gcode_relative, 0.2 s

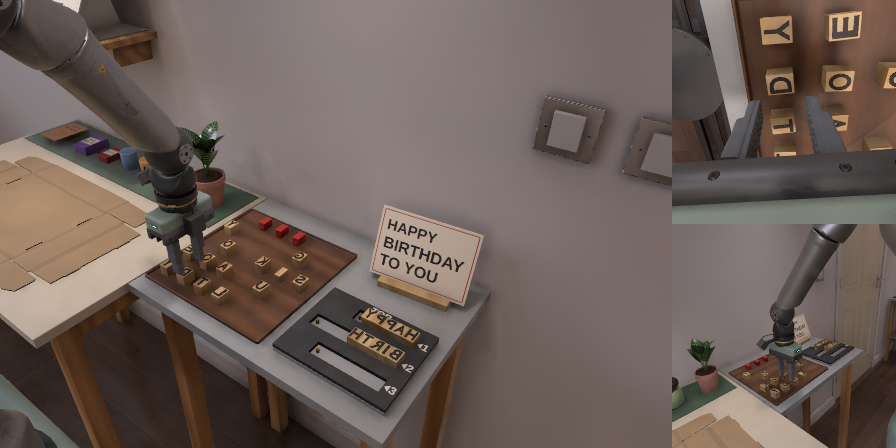R 473 165 59, 0 0 -100, 100 3 0, 38. Base. Camera 15 -483 645, 68 48 -56, 58 -81 2

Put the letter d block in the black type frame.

G91 G1 X-2.3 Y11.9 Z-6.2
